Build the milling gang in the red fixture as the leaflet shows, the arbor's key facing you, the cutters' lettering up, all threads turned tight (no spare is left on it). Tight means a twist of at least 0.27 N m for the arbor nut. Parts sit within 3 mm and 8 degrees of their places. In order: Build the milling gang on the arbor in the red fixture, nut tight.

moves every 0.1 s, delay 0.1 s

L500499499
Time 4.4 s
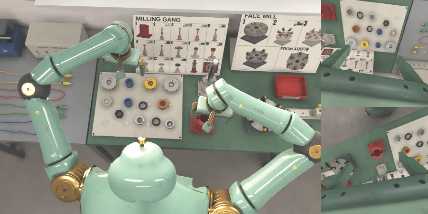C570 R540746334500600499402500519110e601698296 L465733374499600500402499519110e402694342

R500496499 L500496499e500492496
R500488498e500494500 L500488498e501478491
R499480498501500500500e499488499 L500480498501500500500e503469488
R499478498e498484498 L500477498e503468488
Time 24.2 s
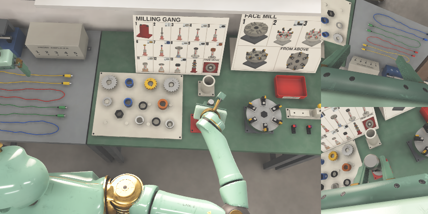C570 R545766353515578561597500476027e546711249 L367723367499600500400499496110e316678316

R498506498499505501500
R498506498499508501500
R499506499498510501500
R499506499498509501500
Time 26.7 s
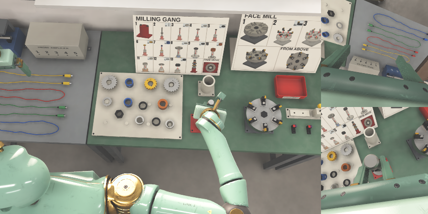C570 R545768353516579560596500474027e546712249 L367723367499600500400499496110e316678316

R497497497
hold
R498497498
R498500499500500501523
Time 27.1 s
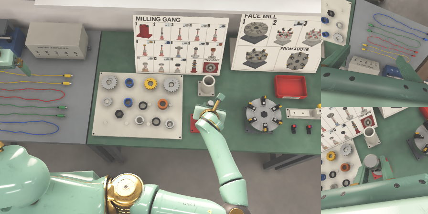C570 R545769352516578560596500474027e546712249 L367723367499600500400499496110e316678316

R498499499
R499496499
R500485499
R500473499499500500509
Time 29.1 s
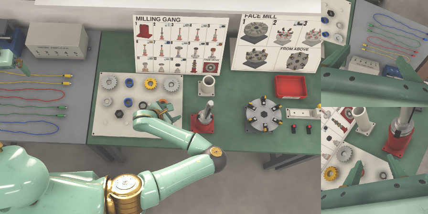C570 R510796355559571539556500417059e540743295 L367723367499600500400499496110e316678316

R491543487501510499500
R495534492501506500500
R498519496
R500506499
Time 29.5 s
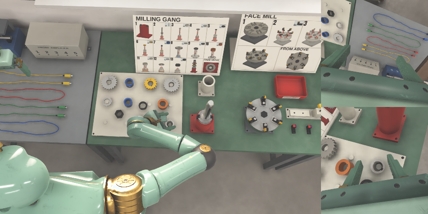C570 R507813350564569532545500411059e533755299 L367723367499600500400499496110e316678316

hold
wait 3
R500500500
hold
R500500500
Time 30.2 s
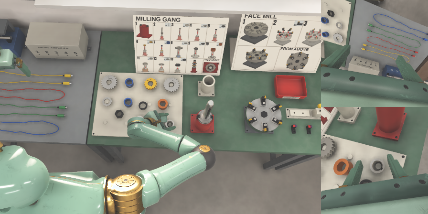C570 R507813350564569533545500411059e533755299 L367723367499600500400499496110e316678316

hold
R500500500
hold
R501504499
R502512499
R502517499
R501517499
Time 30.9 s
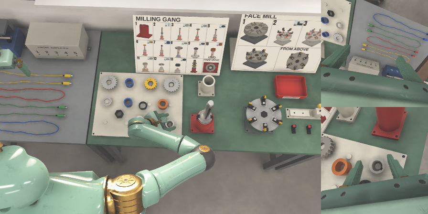C570 R508816350564569532545500411059e532756299 L367723367499600500400499496110e316678316

R500513500500500500500
hold
hold
hold
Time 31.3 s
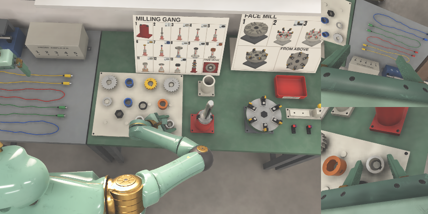C570 R508822350564569532545500411059e531758299 L367723367499600500400499496110e316678316

R500500499500500500460
R500500499500500500460
R500499499500500500460
R500499500500500500490
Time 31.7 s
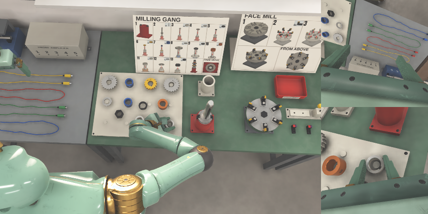C570 R508822350564569532545500411040e531758299 L367723367499600500400499496110e316678316

R500492500500500500490
R500480500500499500490
R502467501
R506455503500498500500
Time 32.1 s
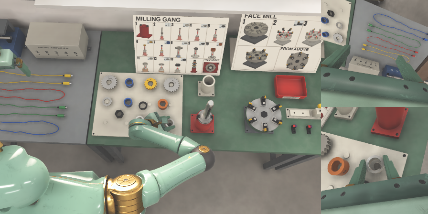C570 R508816350564570533546500411040e532757298 L367723367499600500400499496110e316678316

R510450506500497499500
R514450510500496499500
R517451512500495499500
R520451512500495500500
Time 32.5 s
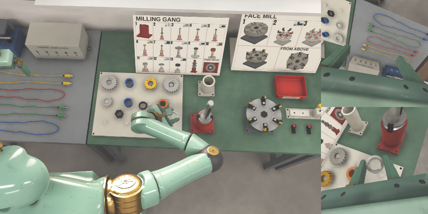C570 R513795354562570536550500413040e538747296 L367723367499600500400499496110e316678316

R520452511501495500500
R520452510501495499500
R520451509500495499500
R520451506500495500500
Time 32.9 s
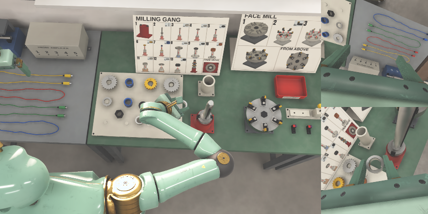C570 R521775358559569541556500417040e543735291 L367723367499600500400499496110e316678316

R520451502501495500500
R520452497501495499500
R526461492500495499500
R536475486500495500500
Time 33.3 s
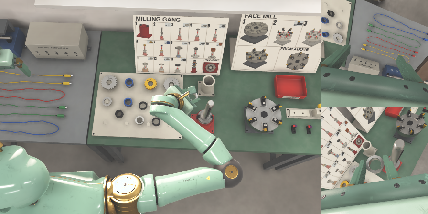C570 R530755359556569545563500422040e547725282 L367723367499600500400499496110e316678316

R539488483500496500500
R532497484e500481460
R520501490501499500500
R509501496
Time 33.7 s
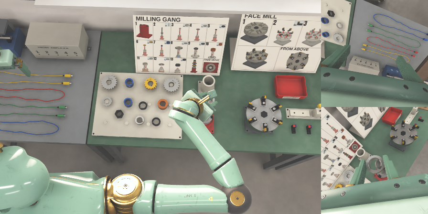C570 R544750352554570548566500425040e548714263 L367723367499600500400499496110e316678316

hold
hold
hold
R500509499
R501517500
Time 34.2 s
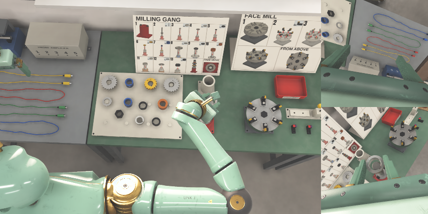C570 R546751352554569548566501425040e548713260 L367723367499600500400499496110e316678316

R501519500
R500518500
R499517499
R499518499
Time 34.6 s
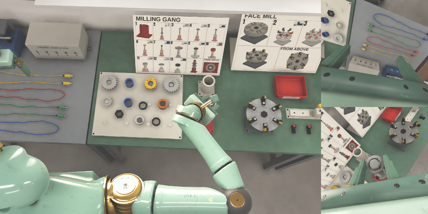C570 R546758352554569548566501425040e548713261 L367723367499600500400499496110e316678316

R499527499
R500537500
R499543500
R500544500
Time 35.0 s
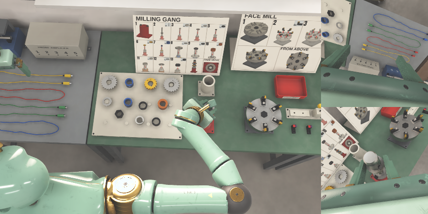C570 R546770352554569548566500425040e548714263 L367723367499600500400499496110e316678316

R500543500
R499537500
R499525499
R499515499
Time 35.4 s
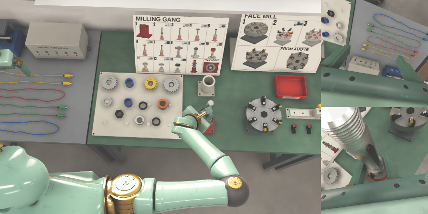C570 R546789352554569548566500425040e549719269 L367723367499600500400499496110e316678316

R499507500
R499502499499500501500
hold
hold
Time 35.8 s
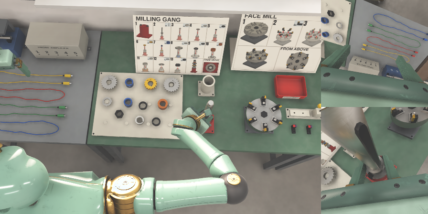C570 R546792352554569548566500425040e549720270 L367723367499600500400499496110e316678316

R500501500500500501515
R500497500
R500483500
R500467499
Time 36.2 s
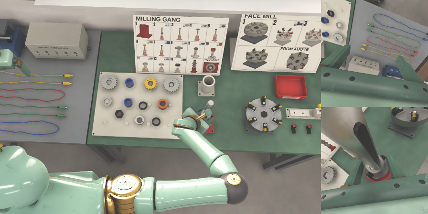C570 R546792352554569548566501425055e549720270 L367723367499600500400499496110e316678316

R500454499
R500446499e499489484
R500443499499500499500
R499444500500500499540
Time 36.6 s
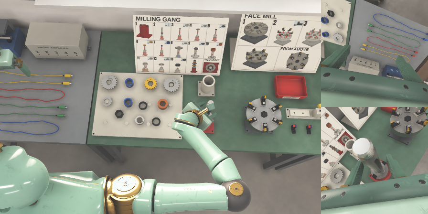C570 R546774352554569548566501425055e548715264 L367723367499600500400499496110e316677316

R495448503500500500540
R486454507500499500540
R471472514500498500510
R457491521500497500500
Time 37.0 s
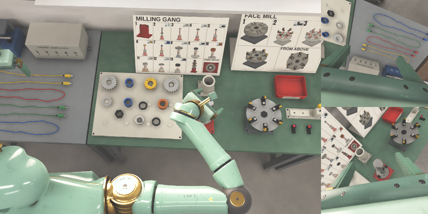C570 R543752353553569548567500426096e548713263 L367723367499600500400499496110e316677316

R450503525500497500500
R449508526500497500500
R450514524500496500500
R452519522500496500500
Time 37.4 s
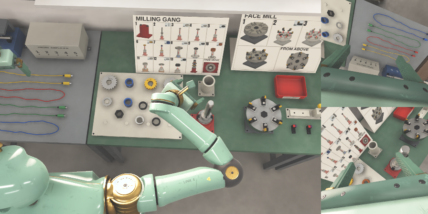C570 R523751363551570550570500429097e546725285 L367723367499600500400499496110e316677316

R453523520500496500500
R454526520500496500500
R455528520501496500500
R455528520501496500500
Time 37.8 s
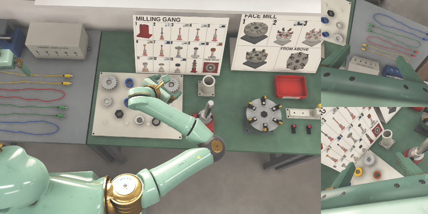C570 R503761373548570553574500433097e536736305 L367723367499600500400499496110e316677316

R455528519500496500500
R455528519500495500500
R455528519500495500500
R455528520500496501500
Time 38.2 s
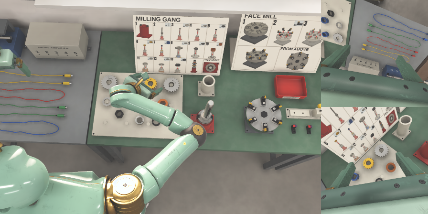C570 R484773382545569556578500438097e522746318 L367723367499600500400499496110e316677316

R455527520500496501500
R455528519500495500500
R455528519501495500500
R455528519501495501500
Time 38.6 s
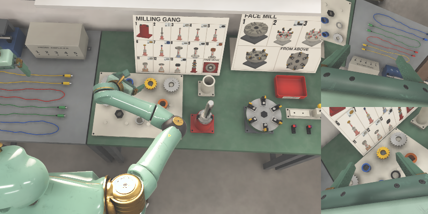C570 R464785391542570558582499442097e506754327 L367723367499600500400499496110e316677316

R455528520500495501500
R456529520500495500500
R458532519501495500500
R462534516501495501500
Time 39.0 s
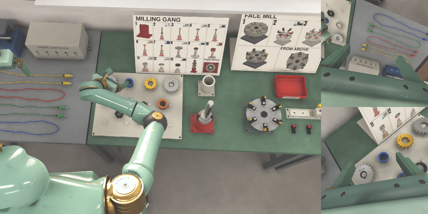C570 R445798400539570561585499447097e488758333 L367723367499600500400499496110e316677316

R474534511500496501500
R487531506500497501500e484504501
R496519502
R500506501
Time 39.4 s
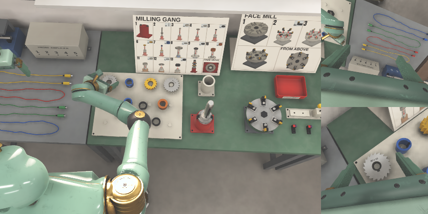C570 R433812405536569563587499451097e474760334 L367723367499600500400499496110e316678316

R501500500
hold
hold
hold
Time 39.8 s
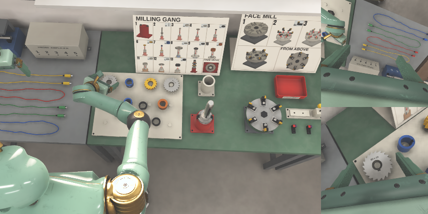C570 R433814405535569563588500452097e475760334 L367723367499600500400499496110e316678316

R501508499
R502515499
R501517499
R500515499
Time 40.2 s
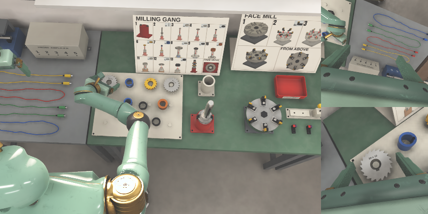C570 R434818405535569563588500452097e474761333 L367723367499600500400499496110e316678316

R501509499
hold
hold
R500500500500500500460
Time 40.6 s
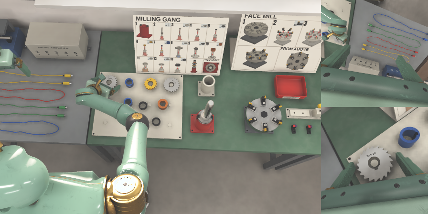C570 R434821405535569563588500452097e473763332 L367723367499600500400499496110e316678316

R500500500500500500460
R500499499500500500460
R500499499500500500490
R500497500500500500490
R500485500500499500490
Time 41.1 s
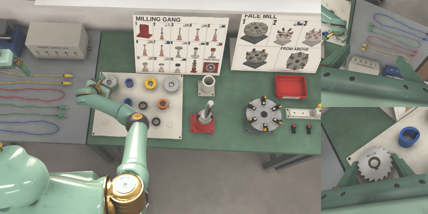C570 R434821405535570563588500452078e473763332 L367723367499600500400499496110e316678316

R502471499
R510460495500498500500
R519455491501498500500
R530458487501498500500e543487498
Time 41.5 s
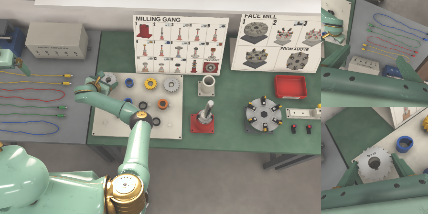C570 R435811404533570563589500454078e479760333 L367723367499600500400499496110e316678316

R538465484500497499500
R542469482500497499500
R544472481500498499500
R544472481500498499500
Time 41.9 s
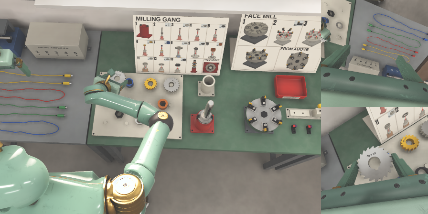C570 R450796397530570565591500458078e498755331 L367723367499600500400499496110e316678316

R544472481500497500500
R544472481500497500500
R544472481500498499500
R544472481500498499500
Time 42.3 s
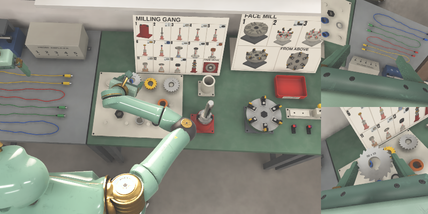C570 R468785389527570566592500462078e518748321 L367723367499600500400499496110e316678316

R543472482500498500500
R543472481500498500500
R544472481501497499500
R544472481501497499500
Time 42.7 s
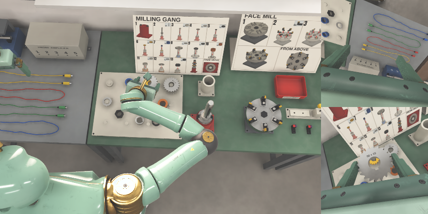C570 R486773381525570567594500465078e535738307 L367723367499600500400499496110e316678316

R544471481500497499500
R543472480
R543472480500498500500
R543474479501497500500
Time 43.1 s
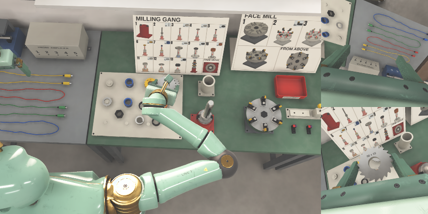C570 R505762373522570568595500469078e546726287 L367723367499600500400499496110e316678316

R543476479501497499500
R544481477500497499500e501480445
R545486476500498500500e496483448
R546493475500498500500
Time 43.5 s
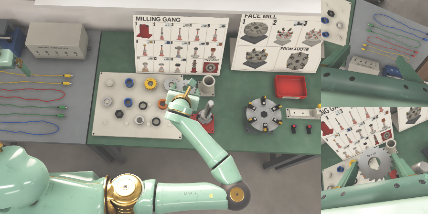C570 R524752364519570569596500474078e548715263 L367723367499600500400499496110e316678316

R544500475
R536502479500499499500
R525502485
R513500492
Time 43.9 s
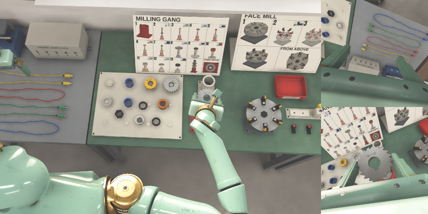C570 R542752354517570570597500476078e545709244 L367723367499600500400499496110e316678316

R504499497
hold
hold
hold
R499507500501499500500
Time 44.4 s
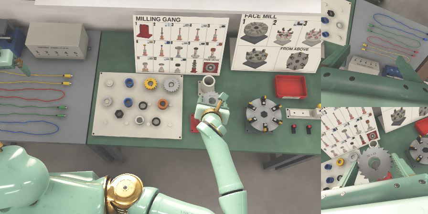C570 R545752352518570570597500476078e544709242 L367723367499600500400499496110e316678316

R499516501
R499519500
R499518499e501505503
R499517499e501507504
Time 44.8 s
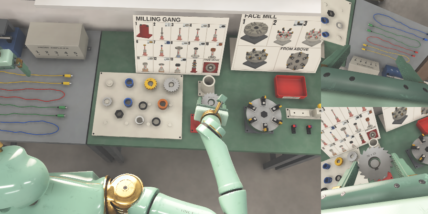C570 R545758352517569570597500477078e544709242 L367723367499600500400499496110e316678316

R499516499
R499521500
R499529500
R499537500
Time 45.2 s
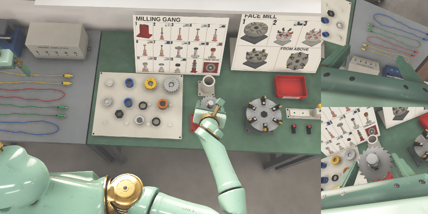C570 R545766352517569570597500477078e545712244 L367723367499600500400499496110e316678316

R499542500
R499541500e504515511
R499535500e503515511
R499524500e502510509
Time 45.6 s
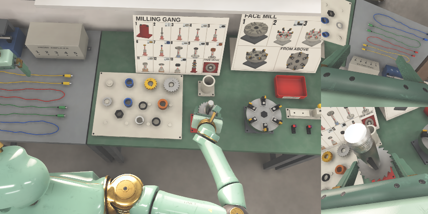C570 R545784352517569570597500477078e546716248 L367723367499600500400499496110e316678316

R499514500
R499505500
R499501500500500501500
hold
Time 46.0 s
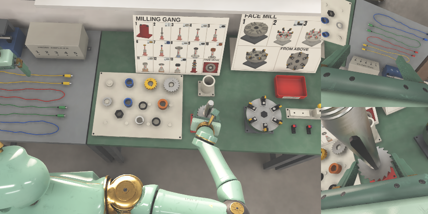C570 R545791352517569570597499477078e547719251 L367723367499600500400499496110e316678316

hold
R499499500499500500516
R499495500
R500482500
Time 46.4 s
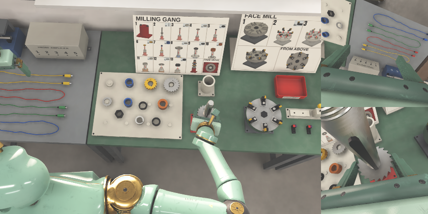C570 R545791352517569570597500477086e547719251 L367723367499600500400499496110e316678316

R501469499
R500456498e496487486
R500448499e495487485
R500444499e495487487
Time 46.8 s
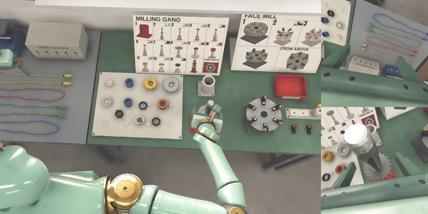C570 R545779352517570570597500476094e546715247 L367723367499600500400499496110e316678316

R499446500500500500465
R493449504500502500500
R485458509500504500500
R471475517499507501500
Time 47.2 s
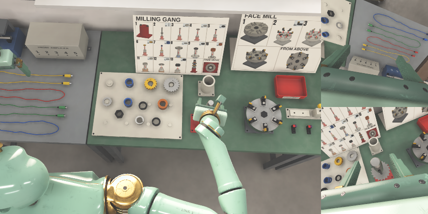C570 R543756352518570569597500475059e544709243 L367723367499600500400499496110e316678316

R459493523499510501500
R455506525498512501500
R455513524498512502500
R458523519499512502500
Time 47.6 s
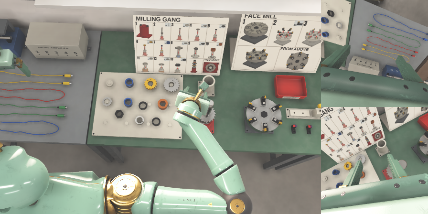C570 R528751361526572565593501463059e548713262 L367723367499600500400499496110e316678316

R461532514499512501500
R464538510498512501500
R465540508498512501500e481531551
R465542507498512501500
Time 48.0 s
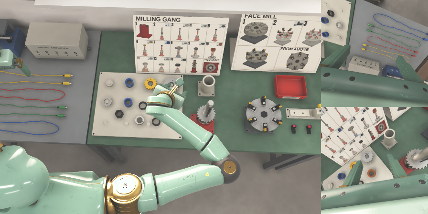C570 R511763368535574558585501447059e545728288 L367723367499600500400499496110e316678316

R465541506498512501500
R465541504498512502500
R464541504499511502500
R465541505498511502500
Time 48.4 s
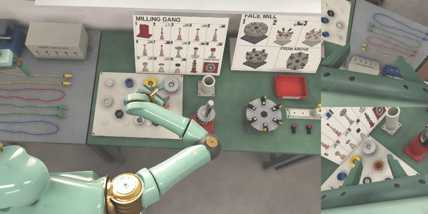C570 R496782371543576549574501433059e534741307 L367723367499600500400499496110e316678316

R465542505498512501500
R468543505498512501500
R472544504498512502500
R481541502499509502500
